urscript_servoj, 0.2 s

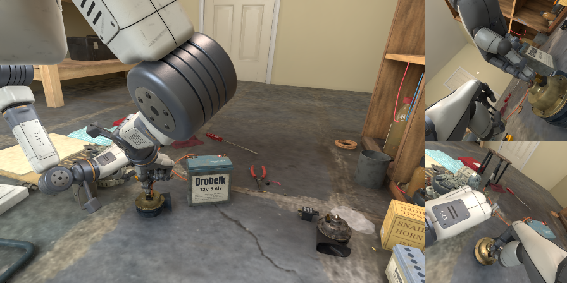R joints 34 15 -109 88 -8 -40 78, 230 96 83, -9 11 -99, 70 72 2, 0, tips 13 43 123, 17 50 125, 7 43 64, -10 41 57, -21 40 52. L joints -23 10 -43 55 -111 -82 128, 229 205 85, 60 51 -62, -71 -2 -71, 11, tips 17 -29 107, 18 -65 108, 6 -44 74, -10 -41 66, -21 -39 60. Torso joints 21. Camera 116 -474 441, 43 83 -37, 89 -44 4
servoj([0.5944, 0.2704, -1.9038, 1.5310, -0.1463, -0.7037, 1.3644]) # right
rq_move(255) # right
set_thumb([0.013, 0.043, 0.123]) # right
set_index([0.017, 0.050, 0.125]) # right
set_middle([0.007, 0.043, 0.064]) # right
set_ring([-0.010, 0.041, 0.057]) # right
set_little([-0.021, 0.040, 0.052]) # right
servoj([-0.3956, 0.1801, -0.7456, 0.9532, -1.9314, -1.4326, 2.2286]) # left
rq_move(227) # left
set_thumb([0.017, -0.029, 0.107]) # left
set_index([0.018, -0.065, 0.108]) # left
set_middle([0.006, -0.044, 0.074]) # left
set_ring([-0.010, -0.041, 0.066]) # left
set_little([-0.021, -0.039, 0.060]) # left
set_torso([0.021])

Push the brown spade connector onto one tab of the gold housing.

servoj([0.6011, 0.2641, -1.9201, 1.5159, -0.1565, -0.6960, 1.3882]) # right
set_thumb([0.018, 0.068, 0.111]) # right
set_index([0.022, 0.024, 0.111]) # right
set_middle([0.007, 0.044, 0.063]) # right
set_ring([-0.010, 0.042, 0.056]) # right
set_little([-0.021, 0.041, 0.051]) # right
servoj([-0.3966, 0.1810, -0.7455, 0.9560, -1.9313, -1.4322, 2.2273]) # left
rq_move(226) # left
set_index([0.019, -0.065, 0.108]) # left
set_ring([-0.010, -0.040, 0.066]) # left
set_little([-0.022, -0.039, 0.059]) # left
